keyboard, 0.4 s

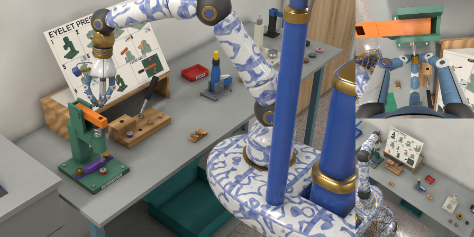R -257 802 1280, -13 98 -13, -25 10 96, 12, tips 0 -16 146, 15 9 147, -7 5 144. Base. Camera 1033, -1 56 83, 100 2 0

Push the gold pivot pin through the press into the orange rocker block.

> a6 s7 x12
